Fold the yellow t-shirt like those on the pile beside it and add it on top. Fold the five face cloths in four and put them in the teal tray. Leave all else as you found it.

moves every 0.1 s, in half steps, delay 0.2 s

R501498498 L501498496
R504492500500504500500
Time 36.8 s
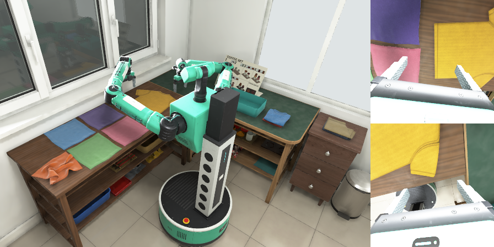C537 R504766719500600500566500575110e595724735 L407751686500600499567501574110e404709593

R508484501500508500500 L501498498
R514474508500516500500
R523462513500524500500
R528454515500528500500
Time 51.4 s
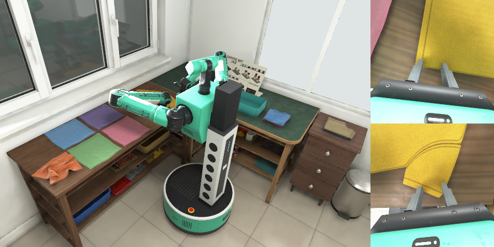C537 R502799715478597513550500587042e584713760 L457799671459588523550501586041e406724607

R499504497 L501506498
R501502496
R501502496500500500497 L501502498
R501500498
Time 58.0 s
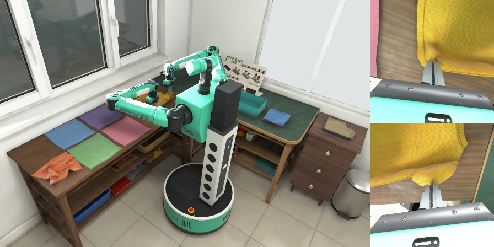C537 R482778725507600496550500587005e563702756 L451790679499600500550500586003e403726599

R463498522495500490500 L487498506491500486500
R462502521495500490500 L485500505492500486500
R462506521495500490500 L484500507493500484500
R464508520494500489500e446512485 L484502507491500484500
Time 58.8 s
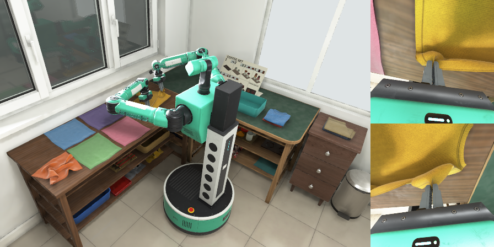C537 R465780735524596486550500587005e542707752 L444791683523596487550500587003e403733601

R473528515494500489500 L490510505491500484500
R475530514494500489500 L490512505489500483500e508518518
R478534513494500489500 L490514503489500483500e509518521
R480536512494500489500 L493514502491500484500
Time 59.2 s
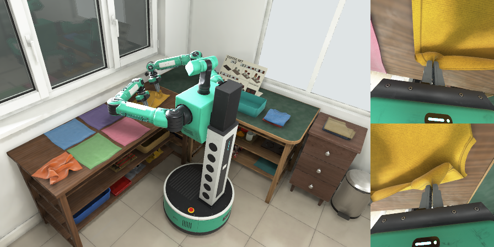C537 R457787739533592480550501587005e531714748 L441794684536591479550500587003e405737604

R484536509496500488500 L495514502491500484500
R489534506495500490500 L497514501491500484500
R494526504497500492500 L498510499494500489500
R497518501498500495500 L498506499496500494500
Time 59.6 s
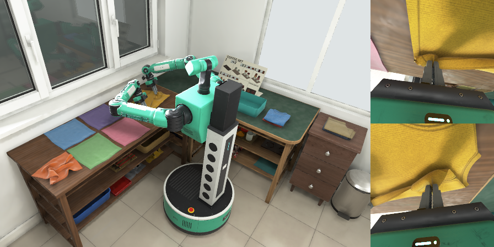C537 R453795742541588476550500587005e521722744 L440797685547584473550500587003e406742607

L501502498
hold
hold
hold
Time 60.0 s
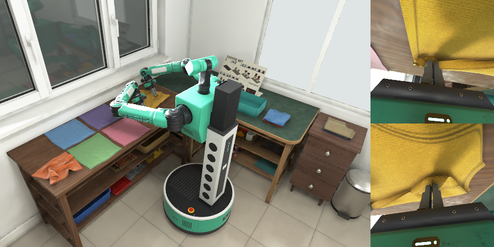C537 R453797742543587475550500587005e519724743 L440798685550582471550500587003e407743607

R504498500499500497500 L501498496499500497500
R507494498498502495500 L503498497496500494500
R509492495495502491500 L504496495495500491500
R511488494494504489500 L507494494494502489500
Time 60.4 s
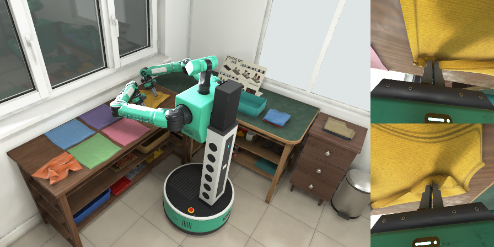C537 R453797742545585473551500586005e519725742 L440798685552580470550500587003e407744608

R513488494494504489500 L507494492492502486500
R513486494492504488500 L507494492492500486500
R516486493492506488500 L507492492492500486500
R516486493492506486500 L507492492491500486500
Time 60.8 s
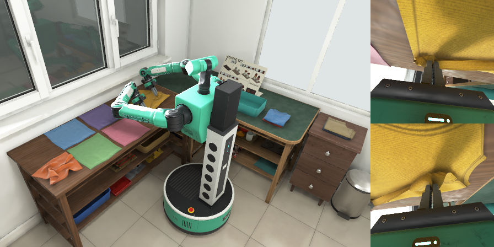C537 R456794741552579467553501584005e517726741 L441797684560573466550500587003e408746609

R515486495492504486500 L507494492491500486500
R514488492492504488500e479510488 L506494491493500484500
R512488492492504488500e479496481 L505492493492500486500e506508511
R512486492494504489500e475482477 L505492493492500488500
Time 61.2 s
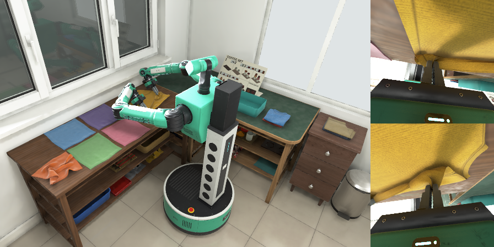C537 R458792740557573461556500583005e516728740 L442796683567564462550500587003e409749610

R510488495495504491500e475482477 L505494493495500491500
R508494497498502495500e483492483 L504498495498500495500
Re487504490 L503498497499502497500
hold
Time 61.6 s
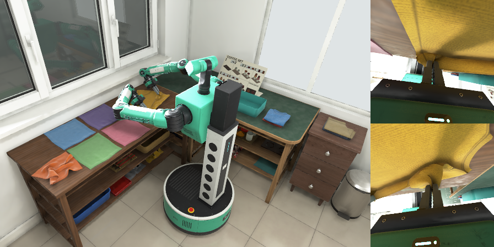C537 R460790739560567457558500581005e512723737 L443795682571558459550500587003e409750611

R503498499 L501498498500500500500
R503496499500500500500
hold
hold
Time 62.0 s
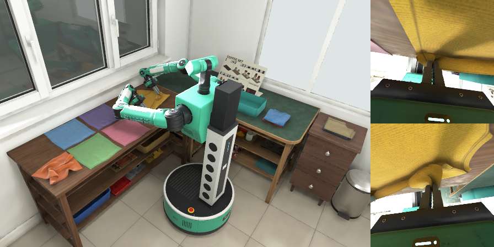C537 R460790739560567457558500581005e512723737 L443795682571557459550500587003e410750611

R506494496
R509488493
R514478491
R517472489501500503500
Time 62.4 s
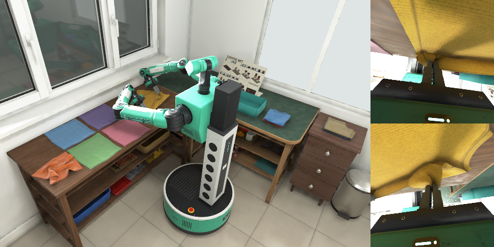C537 R461789739561567457558500581005e513722738 L443795682571557459550500587003e410750611

R521470489
R524470488501502503500
R523470485501502503500e522468509
R523470485
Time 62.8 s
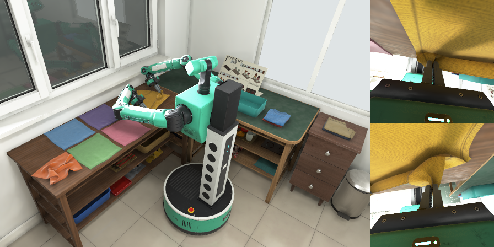C537 R465784736559568457559500581005e520715742 L443795682571557459550500587003e410750611

R526470484501500503500
R527472485503500503500
R531472482503500503500
R529474481
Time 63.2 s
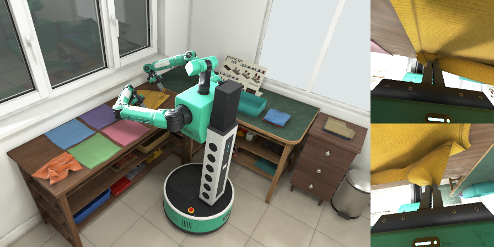C537 R470778733558570458559500581005e526707744 L443795682571557459550500587003e409750611

R520482488
R506492496
R492502503
R481508510499500497500
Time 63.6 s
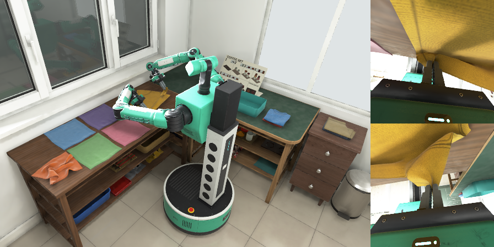C537 R474774731557571458559500581005e531703746 L443795682571557459550500587003e410750611

R479510511
R481508510499500497500
hold
R500500500
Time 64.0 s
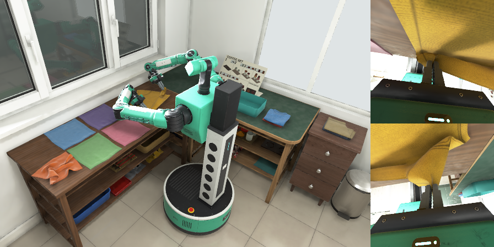C537 R469776734558569457559500581005e526708744 L443795682571557459550500587003e410750611

hold
hold
R506496496503500503500e501492498
R511496494503498508500e512484503
R521494491508498512500 L503498497
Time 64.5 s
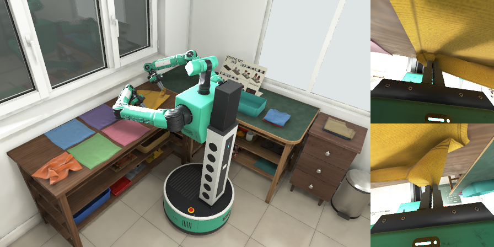C537 R469777734558569458559500581005e526707744 L443795682571557459550500587003e409750611

R526494489509496514500
R530494488511496517500e548484521
R530498488512496518500e554494526
R531500486512496518500e552492520
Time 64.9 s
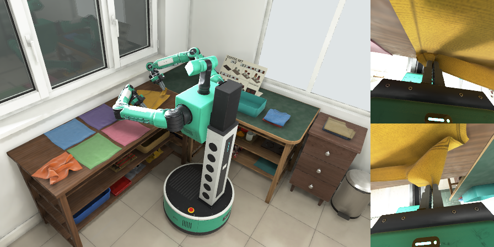C537 R474776732552577463557501582005e536701747 L443795682571557459550500587003e409750611

R532500485512496518500
R534502483512496518500
R537506482511496517500e555500519
R541514482511496517500e561514524
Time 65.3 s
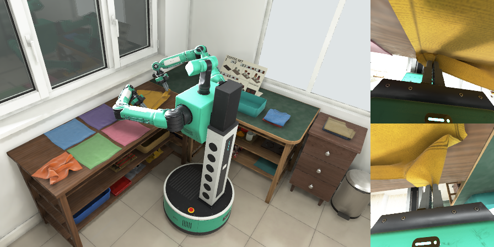C537 R482777729541588474554500584005e548698751 L443795682571557459550500587003e409750611

R542520480512496518500e558514521
R537520482512496520500e551506513
R527516485509496516500e540498507
R516508491e518500503
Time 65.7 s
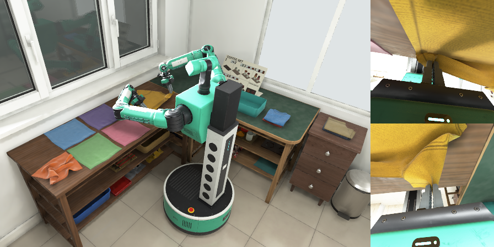C537 R489780725530594482551500586005e561699755 L443795682571557459550500587003e410750611

R504500500499500497500
R491492505494502489500
R483488511491504484500
R474486516490504481500
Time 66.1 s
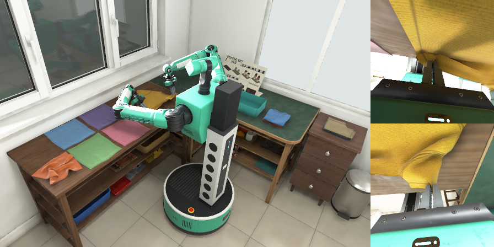C537 R492782724527595483550501586005e562700755 L443795682571557459550500587003e410750611

R471484519490504481500
R471486519490504481500
R473490519489504483500
R476494516488504482500
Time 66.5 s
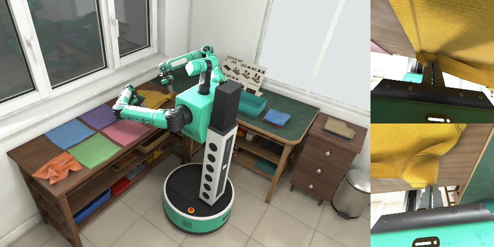C537 R485779729541588474554500584005e552702754 L443795682571557459550500587003e410750611

R477496515488504482500e445520487
R477498515489504483500
R478498513489504483500
R480500514489504483500
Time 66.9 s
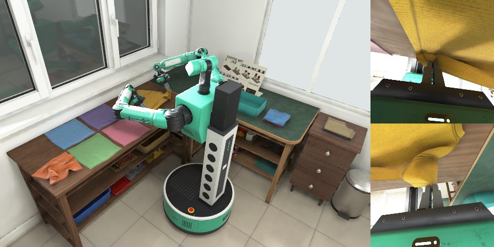C537 R480778732549580466556501583005e542706752 L443795682571557459550500587003e410750611

R482502512491502484500
R486502508494502489500
R492500503497502492500
R497498501
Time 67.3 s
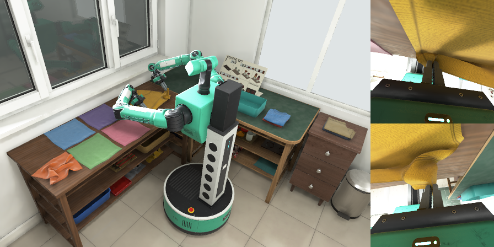C537 R475779735558570458558501581005e533712749 L443795682571557459550500587003e410750611

R500498500
hold
R503498499500500500500
hold
R497498501 L499498497
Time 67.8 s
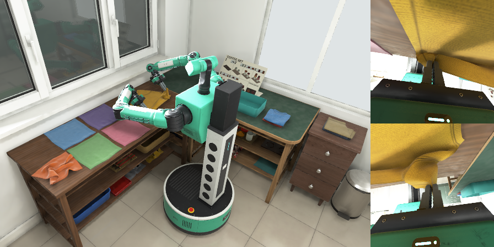C537 R475779736559568457559500581005e532713749 L443795682571557459550500587003e409750611

R490496505
R483496506 L497498497
R477496508501500498500 L496498499
R477496510499500497500e458510477 L494498498
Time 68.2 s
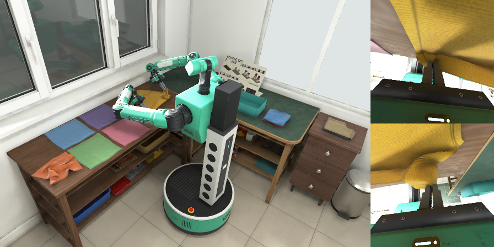C537 R472778737559568457559501581005e529713748 L442795682571557459550500587003e409750611

R475498509e453502471 L496498500
R477502510e452502470 L494498500
R479508509e454504469 L496500499
R482516508e459514473 L496502499
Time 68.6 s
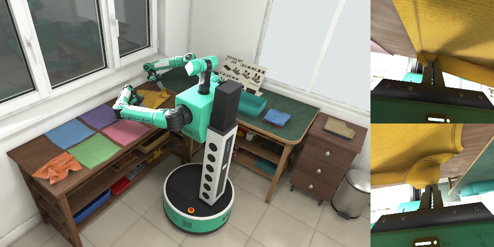C537 R467779739560567456559501581005e521714743 L441795682571557459550500587003e410750612

R483518506e461518474 L496502500
R488516504
R495510502 L498500499
R500504500
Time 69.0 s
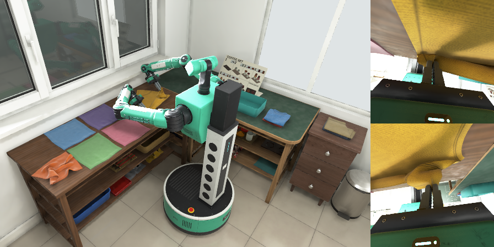C537 R462783741560567456559501581005e515715738 L440795683571557459550500587003e410750612

hold
hold
hold
R497502501501500498516e476512484 L500500500498500499517
R490506505503500499530e468510472 L495500502498500499532
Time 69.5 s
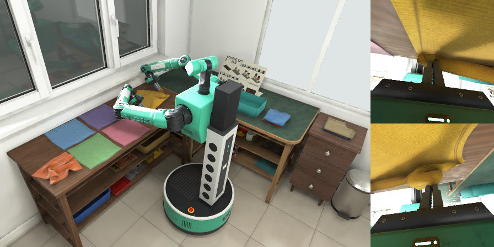C537 R462783741560567456559501581005e514716738 L440795683571557459550500587003e410750612

R479504509505498504500e465516473 L486500508501500503500
R473500515507498509500 L478496513505500509500
R470494516509500514500 L473488515508500514500
R469486518514500518500e497504497 L467480517509500516500
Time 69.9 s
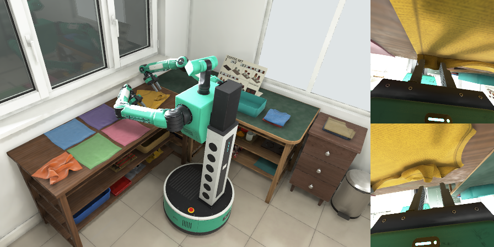C537 R458784744558570459558499581035e509717733 L437796685570559460550500587035e411749614

R473480515515500521500e508496507 L472476517511500517500
R478478513515500521500e515490512 L476474512512500520500
R479478509517500522500e519486516 L479474509513500522500
R480476507516500524500e521480517 L484474509513500522500
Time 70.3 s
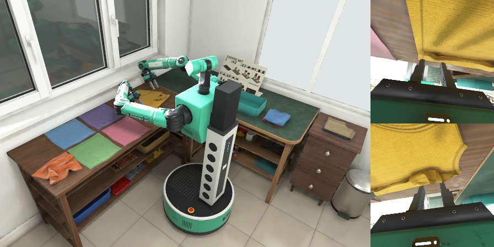C537 R451781748546583468558499581035e512715735 L430790689560572465550500587035e410743615

R481478505515500523500e521478512 L486472509513500522500
R483476506515500521500e523480511 L486470509512500524500
R483474504515500521500e525486514 L487470506513500522500
R485472505515500521500 L488468504513500522500
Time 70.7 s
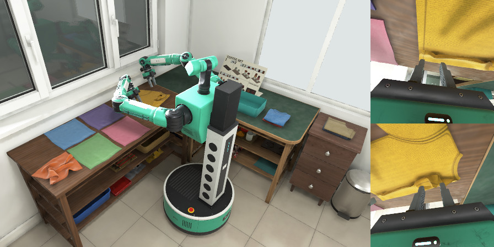C537 R446776750531593479558499581035e518708739 L426785691546584473550501587035e408735612

R486474503514500520500 L491468505513500522500
R489474500512500520500 L494470504512500520500
R494480500509500514500 L496478500509500514500
R498486499507502509500 L498484499505500509500
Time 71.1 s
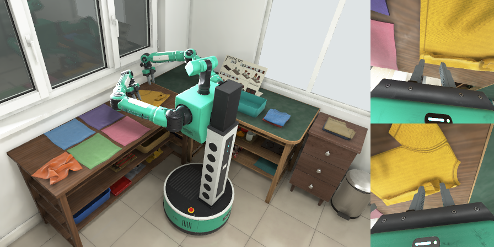C537 R443771750519597487558500581035e525703742 L424779692534592480550500587035e407728609

R499494497 L500490500502500505500
hold
hold
hold
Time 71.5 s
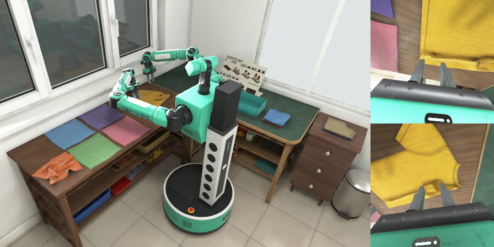C537 R443770750515598490559499581035e527701742 L424777692530594482550500587035e406726608

hold
hold
R503498497
hold
R503498499
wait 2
R506498496502504501500
R509498493502512501500
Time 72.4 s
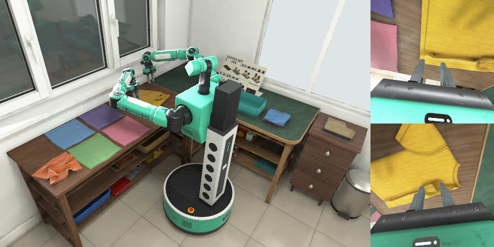C537 R443770750515598490559500581035e527701742 L424777692530594482550500587035e406727608

R514498491503520503500
R518500488503526503503
R520500486503532503500
R520500486505534504500
